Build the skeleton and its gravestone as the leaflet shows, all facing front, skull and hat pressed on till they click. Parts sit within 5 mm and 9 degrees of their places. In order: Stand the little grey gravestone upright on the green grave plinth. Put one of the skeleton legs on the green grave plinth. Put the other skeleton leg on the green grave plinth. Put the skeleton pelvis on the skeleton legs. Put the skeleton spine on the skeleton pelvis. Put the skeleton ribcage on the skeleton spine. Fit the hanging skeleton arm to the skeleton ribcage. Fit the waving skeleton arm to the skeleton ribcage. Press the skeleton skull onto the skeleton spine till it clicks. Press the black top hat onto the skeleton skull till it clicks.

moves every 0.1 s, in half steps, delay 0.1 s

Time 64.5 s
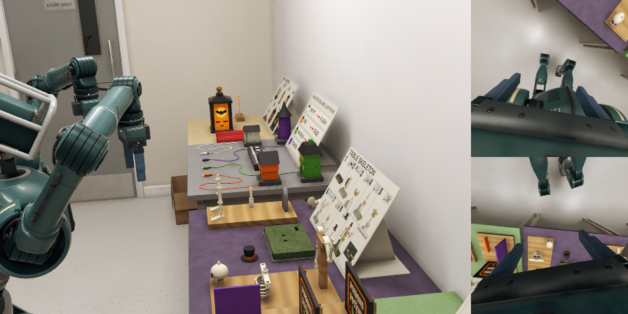C517 R428604565500600500459500591110e421566492 L389596616501600499541499409110e339564666

hold
R500496500 L500496500
R500486500e500486500 L500486500e500486500
R500472500e500470500 L500472500e500470500
R500458500e500458500 L500460500e500458500
R500450500e499456502 L500450500e501456498
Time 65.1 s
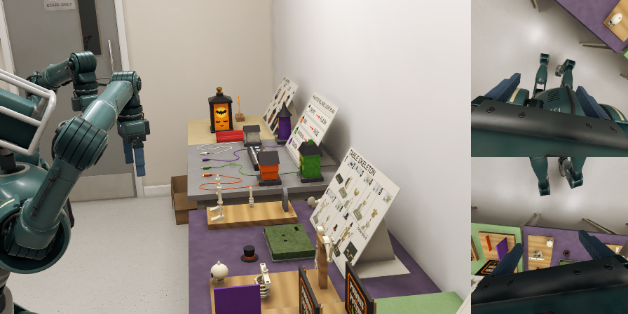C517 R428600565500600500458500591110e421563492 L389591616501600499541499409110e339561666

R500450500e499456502 L500448500e501456498
R500452500e499456502 L500452500e501456498
R500456500e500456500 L500456500e500456500
R500458500e500456500 L500458500e500456500
R500456500e500456500 L500456500e500456500
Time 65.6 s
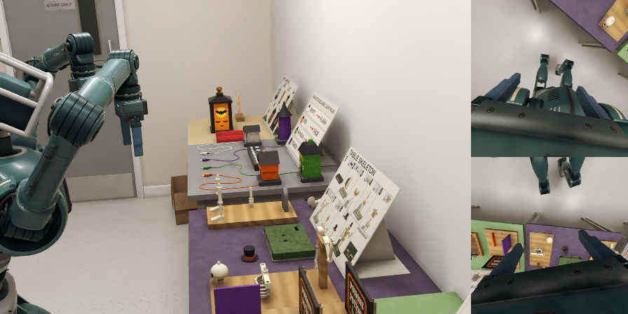C517 R428587565500600500458500591110e420552493 L389579616501600499541499409110e339549666

R500456500e500458500 L500458500e500458500
R500460500e500458500 L500460500e500458500
R500460500e500458500 L500460500e500458500
R500460500e500458500 L500458500e500458500
R500460500e500460500 L500460500e500458500
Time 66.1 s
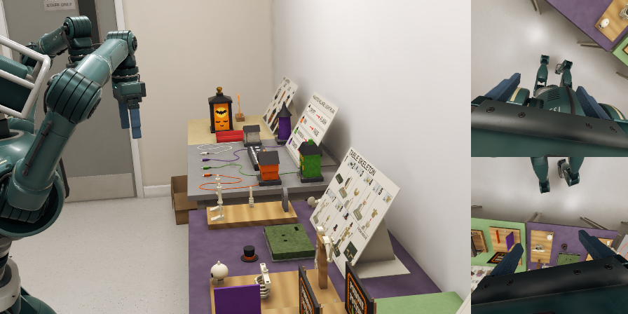C517 R428576565500600500458500591110e420540493 L389567616501600499541499409110e339538666

R500466500e501460498 L500466500e499460502
R500478500e503470497 L500480500e500470504
Re503486499
hold
hold
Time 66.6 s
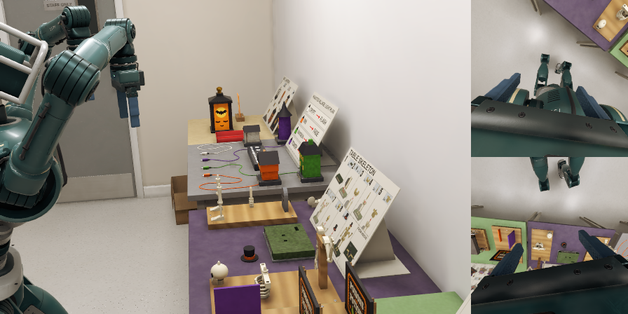C517 R428570565500600500459500591110e421532492 L389562616501600499541499409110e339530667

hold
hold
B501501499
R500500500 B507504495
B517508489
B528513483
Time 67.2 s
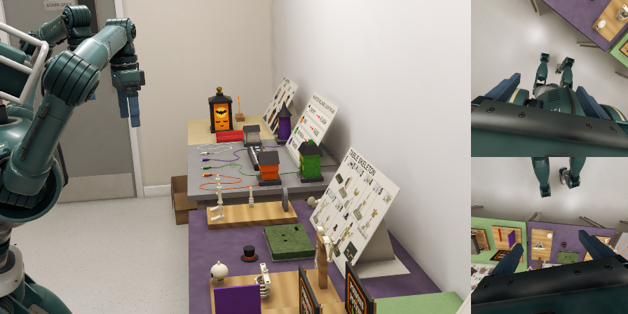C517 R429570566500600500459500591110e421532493 L391561616501600500540499408110e340530668

B538518477
B546522471
B552524466
L502500501 B557526463
B560528462
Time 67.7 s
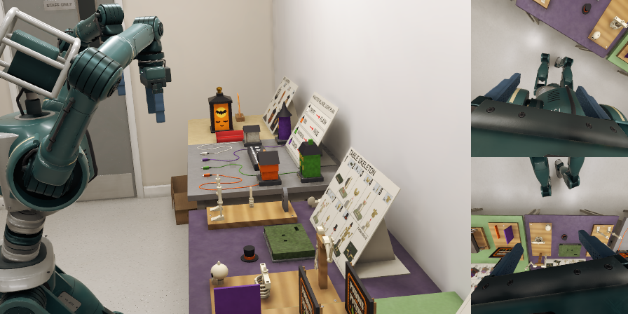C517 R446570576500600500469500595110e429532503 L413562630501600499531499405110e364530684

B562529461
B562528461
B559527462
B555525465
B549523468
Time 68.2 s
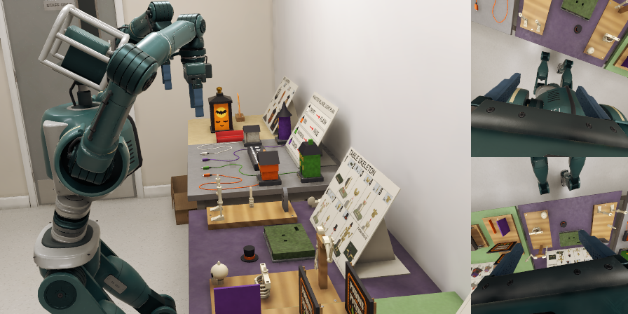C517 R471570587500600500482500598110e444532517 L446562645500600499517499401110e406530705

B542520473
B534516478
B524511484
B514507491
hold
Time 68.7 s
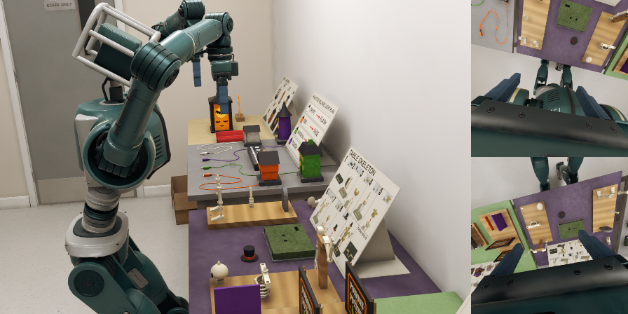C517 R487570591500600500491500600110e455532524 L466562652500600499508499400110e434530716

hold
hold
hold
hold
hold
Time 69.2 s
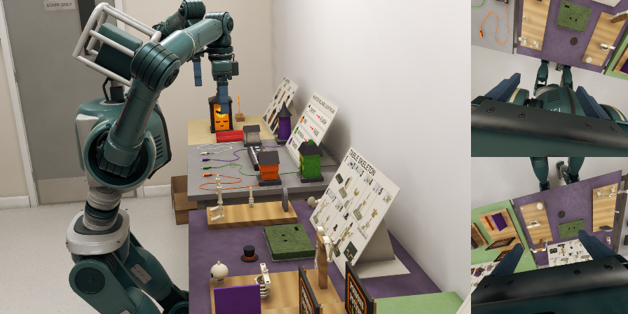C517 R486570591500600500491500600110e455532525 L466562652500600499508499400110e435530716

hold
hold
E501512
E503532
E505548
E504545
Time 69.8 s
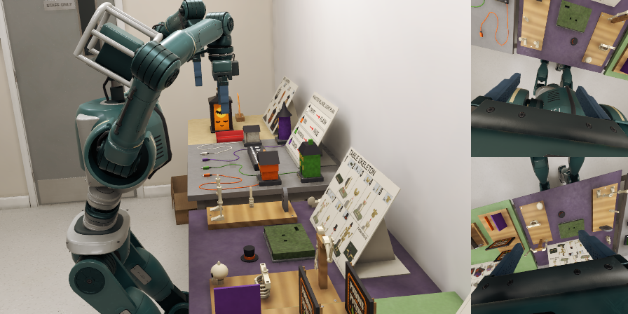C517 R487570591500600500491500600110e455532525 L466562652500600499508499400110e435530717

hold
hold
hold
hold
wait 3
R528508476500512500460 L530502521500490500460
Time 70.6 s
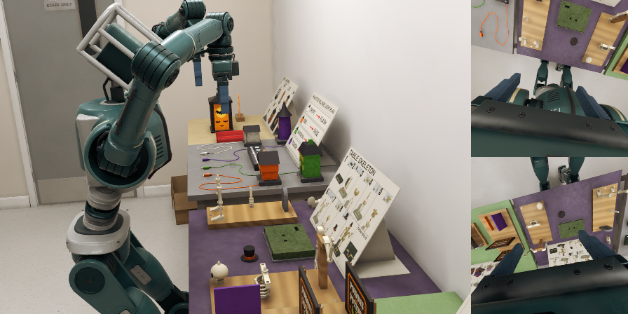C517 R487570591500600500491500600110e455532525 L466562652500600499508499400110e435530717

R554520454500524500460 L563510540500482500460
R558550451500532500460 L576538547500474500460e518522520
R546576460500536500460e506524472 L571566542500470500460e516524521
R529588468500540500460e513534469 L559584539500466500460e516526523
R520590474500540500460e519540469 L555588535500464500460e518528522
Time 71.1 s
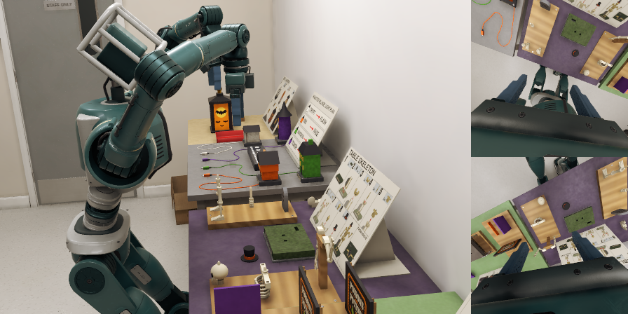C517 R497580582500600500512500599082e457537520 L480569660500600499526499403081e439534720

R516588479500540500464 L554588531500462500464e519526518
R512584483500540500500 L550588530502462498500e519524514
R509580485500538500500e516536479 L546584530502462498500e519522512
R509578485500538500500e520542480 L544582528500462498500e519522510
R510578483500540500500 L546580526500462500500e522522506
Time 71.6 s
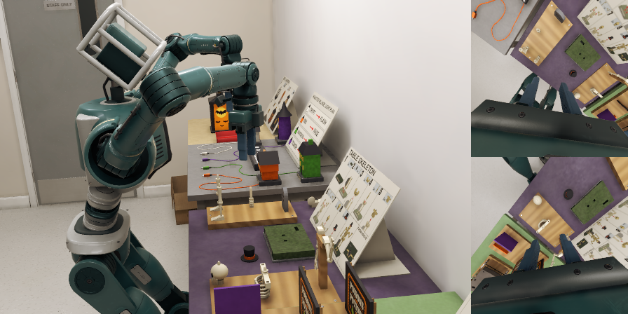C517 R501603577500600500547500588037e461546513 L494592669500600500557500418037e444541725

R507578485500540500500e513534485 L544578526500462500500
R507576485500540500500e517540483 L544576526500462498500e531538511
R507576485500540500500e520548482 L544578528500462498500
R507578485500540500500e517548483 L544578528500460500500e533546513
R508580483500538500500e515552483 L546578528500460500500e533548509
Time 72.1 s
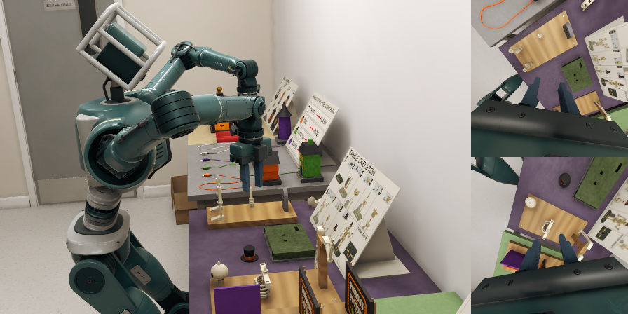C517 R504623573500600500576500565037e466557509 L506613676500600499582499443036e452549727

R508584481500538498500e515552485 L548580530500462498500e530548507
R508586481500540500500e513556487 L549582532500462498500e532552507
R510592481500540500500e513558489 L551584533500462498500e532552501
R512598479500538500500e513554493 L553586535500462498500e532550497
R510602479498536500500e513558493 L555586535500464500500e535560495
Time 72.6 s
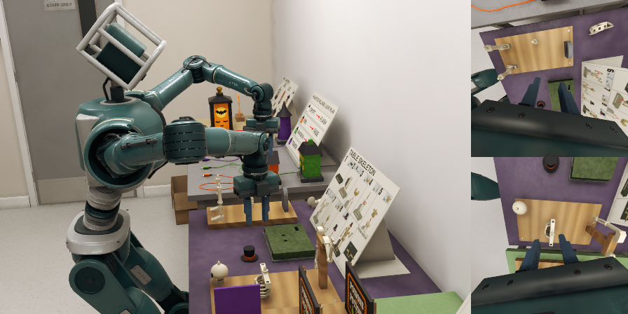C517 R506646568500600500594500534037e470571505 L519635684500600499597499476036e460562728

R508598481498532498500 L555586537500468500500e535562491
R505584486500522498500 L555588535500472498500
R503562492500514498500 L549582532500476498500
R502534498 L534568523500482498500
R502514500500502500500e502516500 L521552514500490498500
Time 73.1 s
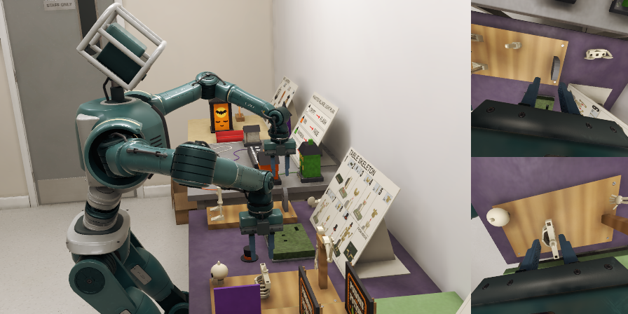C517 R508669564500600500600500510037e473583505 L533658693500600499600500504036e470577725

L510530505500496498500
L504512500
hold
L500500500
hold
hold
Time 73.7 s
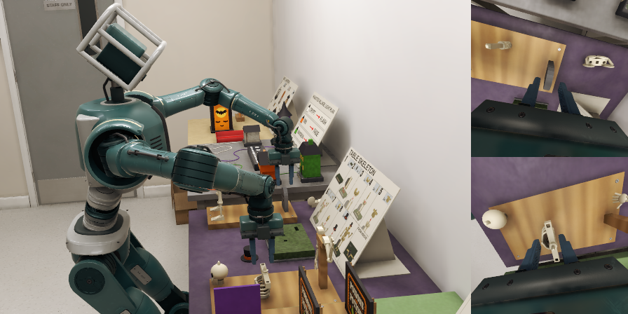C517 R509671564500600500600500509037e474585505 L536665695501600499600499509036e472582723

L498518496
L499536494
L499550494
L500550498
L500538498
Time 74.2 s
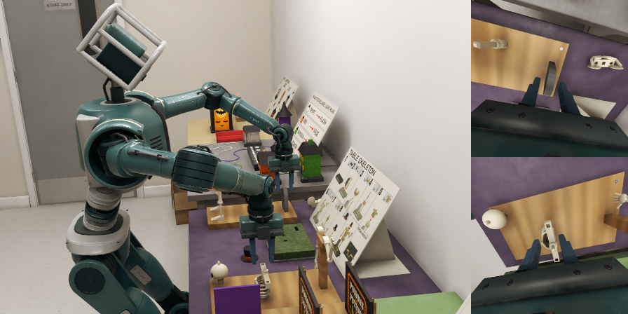C517 R509671564500600500600500509037e474584505 L536673694501600499600499509036e473585722

L500524500
L500510500
hold
hold
L500500500500500500464
hold
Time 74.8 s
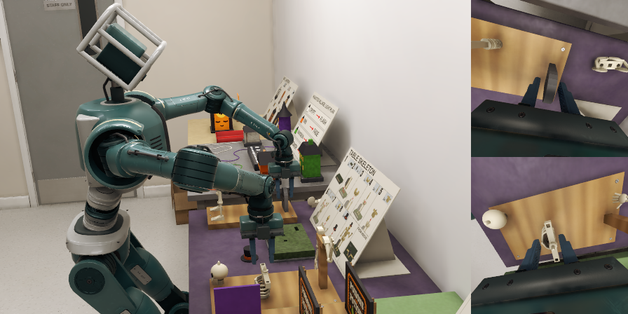C517 R509671564500600500600500509037e474584505 L536677694501600499600499509036e474589721

hold
hold
hold
hold
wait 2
L500478500
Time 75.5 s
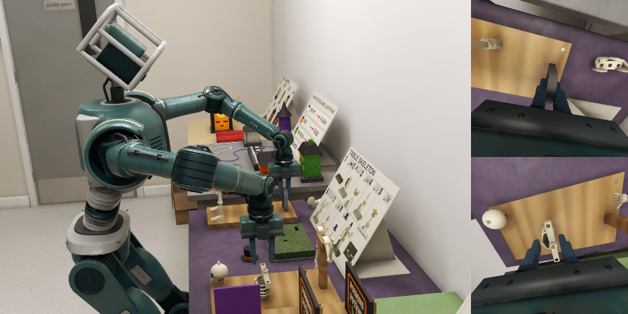C517 R509671564500600500600500509037e474584505 L536677694501600499600499509013e474589721

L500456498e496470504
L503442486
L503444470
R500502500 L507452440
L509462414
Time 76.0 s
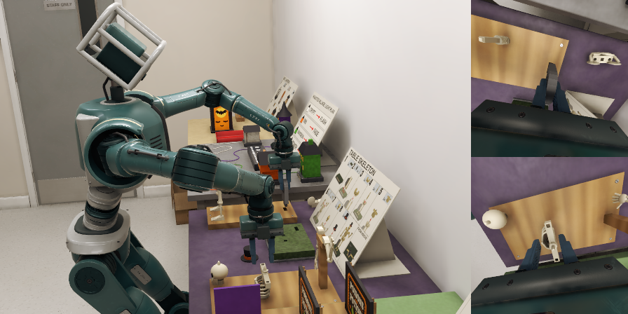C517 R509671564500600500600500509037e474584505 L536667691501600499600499509013e473582721

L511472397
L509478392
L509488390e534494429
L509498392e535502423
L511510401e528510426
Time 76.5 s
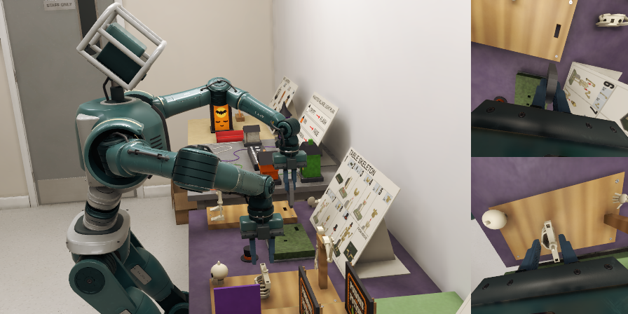C517 R509671564500600500600500509037e474584505 L538660665500600499600500509013e481579707

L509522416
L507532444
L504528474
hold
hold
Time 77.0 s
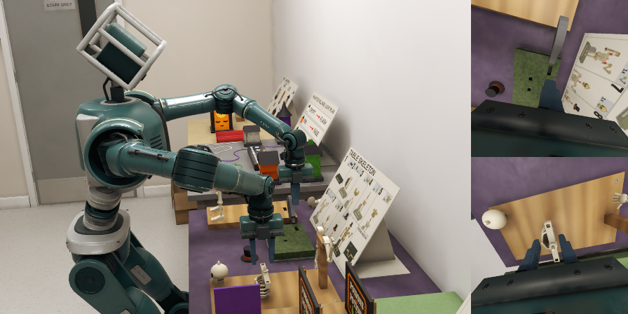C517 R509671564500600500600500509037e474584505 L541665647500600499600500509000e486584692

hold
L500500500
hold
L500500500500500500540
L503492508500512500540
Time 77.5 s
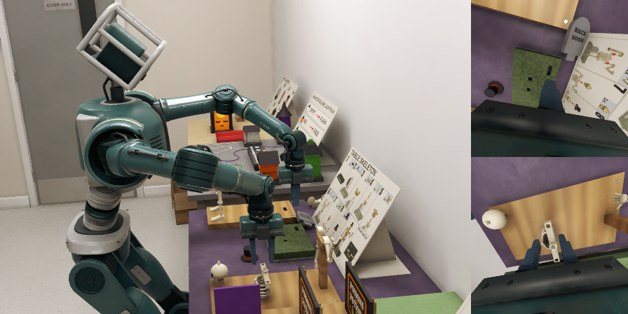C517 R509671564500600500600500509037e474584505 L541666647501600499600500509000e486584692

L508482521500528500540
L512482529500536500540
L512492529500538500540
L510504527500538500540
L510508525500538500540
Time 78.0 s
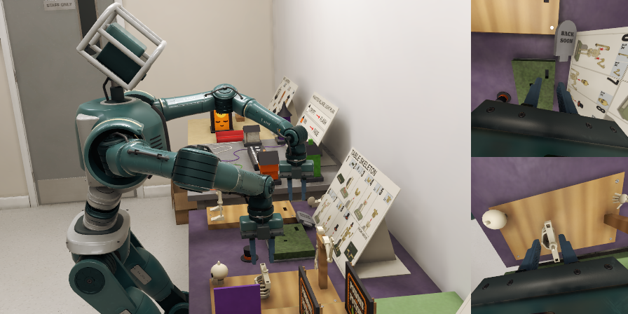C517 R509671564500600500600500509037e474584505 L543663652501600499599499486035e486584695

L510510523500538500540
L510512521500538500540
L508514521500536502540
L506516519502536500539
L507516517500538500500
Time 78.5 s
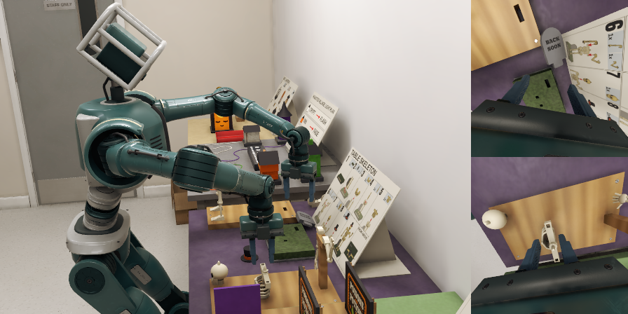C517 R509671564500600500600500509037e474584505 L545666658500600499588499453080e485587698

L507516517500538500500
L509514517500538500500
L509514517500538500500
L507516517500538500500
L507516517500536500500
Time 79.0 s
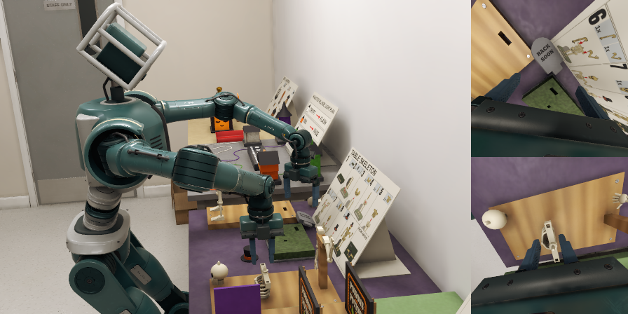C517 R509671564500600500600500509037e474584505 L547670663500600499567499425110e485591698

L509516515500536500500
L509518517500538500500
L509520517500538500500
L509522517500538500500
L509526515500538500500
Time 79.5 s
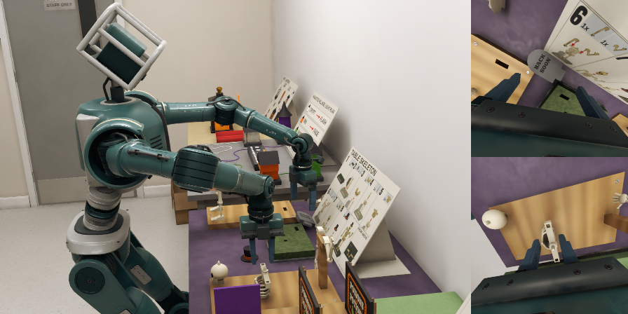C517 R509671564500600500600500509037e474584505 L549674667500600499538499407110e485595698

L509528513500536500500
L505532510500530500500
L503532506500524500500
L502526504500514500500
L502512500
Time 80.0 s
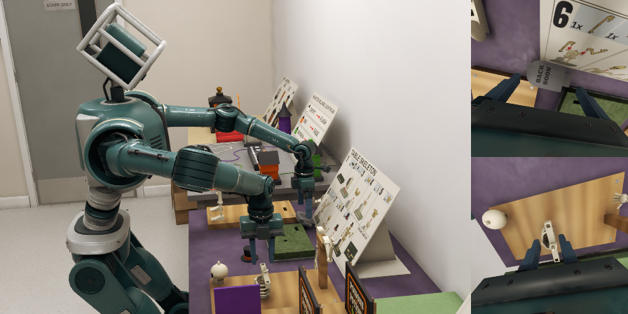C517 R509671564500600500600500509037e474584505 L551682670499600499509499400110e485602696

L500504500
hold
L500500500
hold
L500502500
L500518500
L500538500
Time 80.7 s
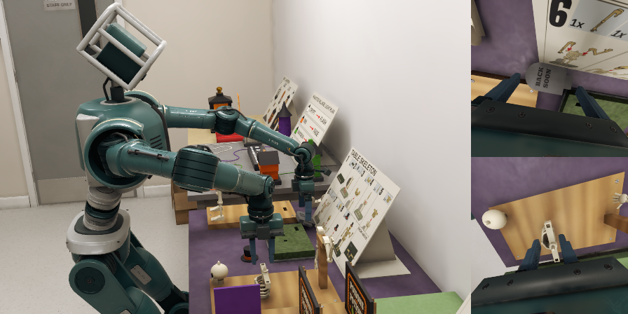C517 R509671564500600500600500509037e474584505 L551684670500600499507499400110e485603695

L500540500
L500528500
L500512500
L500504500
hold
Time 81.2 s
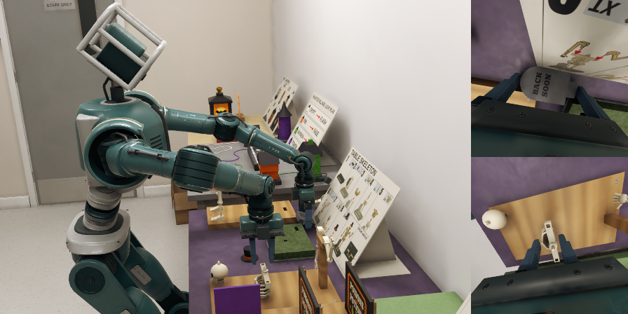C517 R509671564500600500600500509037e474584505 L551692670499600499507499400110e485608692

L500500500500500500460
L500500500500500500460
L500500500500500500460
L500500500500500500490
L500500500500500500490
L500500500500500500490
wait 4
L500478500
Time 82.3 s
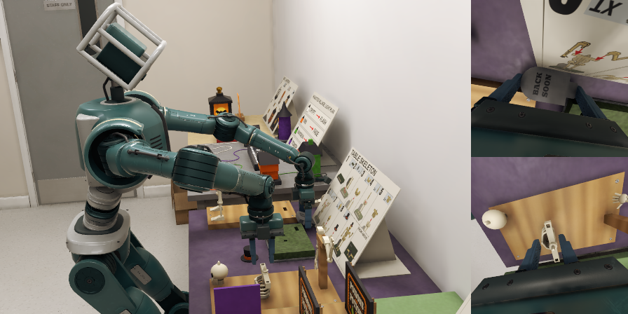C517 R509671564500600500600500509037e474584505 L551692670500600499507499400102e485608692

L496458498500502498500
L479448488500506496500e498444546
L456454474501512494500
L435462464501520492500
L419474457499526490500
